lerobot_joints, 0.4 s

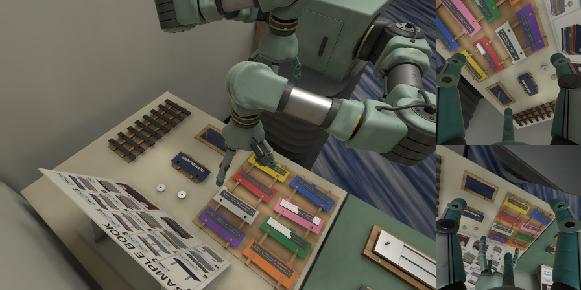R joints 100 7 -67 118 -120 135 155, 314 17 299, 0 0 -100, 0 100 0, 142, tips 0 -82 147, 71 41 147, -71 41 147. L joints 95 22 -86 94 -124 117 36, 505 72 197, -1 -1 -100, 100 5 -1, 142, tips 0 82 147, 71 -41 147, -71 -41 147. Torso joints 354. Base. Camera 822 273 708, -48 -42 -77, -66 75 1
{"right_j1.pos": 99.8, "right_j2.pos": 7.3, "right_j3.pos": -66.6, "right_j4.pos": 118.4, "right_j5.pos": -119.7, "right_j6.pos": 135.4, "right_j7.pos": 155.4, "right_grip.pos": 100, "right_thumb_x.pos": 0.0, "right_thumb_y.pos": -81.8, "right_thumb_z.pos": 146.7, "right_index_x.pos": 70.7, "right_index_y.pos": 40.8, "right_index_z.pos": 146.7, "right_middle_x.pos": -70.7, "right_middle_y.pos": 40.8, "right_middle_z.pos": 146.7, "left_j1.pos": 95.1, "left_j2.pos": 21.8, "left_j3.pos": -86.0, "left_j4.pos": 94.1, "left_j5.pos": -124.0, "left_j6.pos": 117.2, "left_j7.pos": 36.3, "left_grip.pos": 100, "left_thumb_x.pos": 0.0, "left_thumb_y.pos": 82.0, "left_thumb_z.pos": 146.6, "left_index_x.pos": 71.1, "left_index_y.pos": -41.0, "left_index_z.pos": 146.5, "left_middle_x.pos": -71.1, "left_middle_y.pos": -41.0, "left_middle_z.pos": 146.5, "t1.pos": 354.4, "forward.pos": 0.0, "left.pos": 0.0, "turn_left.pos": 0.0}

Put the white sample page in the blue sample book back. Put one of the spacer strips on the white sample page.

{"right_j1.pos": 99.6, "right_j2.pos": 8.0, "right_j3.pos": -66.2, "right_j4.pos": 119.1, "right_j5.pos": -119.6, "right_j6.pos": 135.4, "right_j7.pos": 155.5, "right_grip.pos": 100, "right_thumb_x.pos": 0.0, "right_thumb_y.pos": -81.8, "right_thumb_z.pos": 146.7, "right_index_x.pos": 70.7, "right_index_y.pos": 40.8, "right_index_z.pos": 146.8, "right_middle_x.pos": -70.7, "right_middle_y.pos": 40.8, "right_middle_z.pos": 146.8, "left_j1.pos": 95.3, "left_j2.pos": 21.0, "left_j3.pos": -86.2, "left_j4.pos": 93.8, "left_j5.pos": -124.2, "left_j6.pos": 117.5, "left_j7.pos": 36.6, "left_grip.pos": 100, "left_thumb_x.pos": 0.0, "left_thumb_y.pos": 82.0, "left_thumb_z.pos": 146.6, "left_index_x.pos": 71.1, "left_index_y.pos": -41.0, "left_index_z.pos": 146.5, "left_middle_x.pos": -71.1, "left_middle_y.pos": -41.0, "left_middle_z.pos": 146.5, "t1.pos": 354.4, "forward.pos": 6.1, "left.pos": 55.9, "turn_left.pos": 0.8}
